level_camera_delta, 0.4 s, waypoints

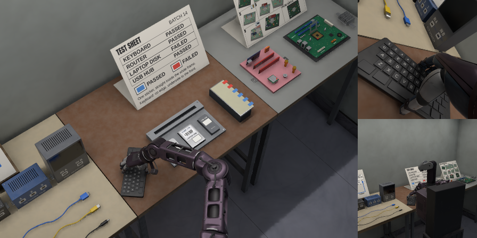R -204 1619 872, -2 100 0, -100 -2 9, 81, tips 11 -10 103, 18 89 104, 4 89 105, -11 89 102, -23 85 87. Base. Camera 2430, -2 82 57, 100 2 0

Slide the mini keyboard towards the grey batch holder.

R548500432500519500491t501511502i500489502m499498500r500495501l500501499 B500500500
